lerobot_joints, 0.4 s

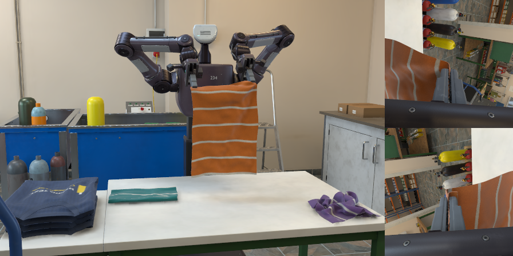R joints 139 40 -108 119 -73 -16 77, 564 -135 1255, 83 0 -56, -56 0 -83, 2. L joints 150 31 -117 116 -66 -8 83, 564 105 1276, 83 0 -56, 56 0 83, 2. Torso joints 755. Base. Camera 2183 -396 1349, -98 15 -16, 15 99 0
{"right_j1.pos": 138.9, "right_j2.pos": 40.2, "right_j3.pos": -108.2, "right_j4.pos": 119.1, "right_j5.pos": -72.6, "right_j6.pos": -15.9, "right_j7.pos": 77.4, "right_grip.pos": 2, "left_j1.pos": 149.8, "left_j2.pos": 30.6, "left_j3.pos": -117.3, "left_j4.pos": 116.2, "left_j5.pos": -65.7, "left_j6.pos": -8.2, "left_j7.pos": 83.0, "left_grip.pos": 2, "t1.pos": 755.2, "forward.pos": 0.0, "left.pos": 0.0, "turn_left.pos": 0.0}

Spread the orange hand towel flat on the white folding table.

{"right_j1.pos": 134.3, "right_j2.pos": 37.4, "right_j3.pos": -109.5, "right_j4.pos": 109.7, "right_j5.pos": -67.9, "right_j6.pos": -17.8, "right_j7.pos": 70.5, "right_grip.pos": 0, "left_j1.pos": 144.8, "left_j2.pos": 29.2, "left_j3.pos": -119.4, "left_j4.pos": 107.5, "left_j5.pos": -61.6, "left_j6.pos": -10.0, "left_j7.pos": 76.1, "left_grip.pos": 0, "t1.pos": 755.2, "forward.pos": 0.0, "left.pos": 0.0, "turn_left.pos": 0.0}
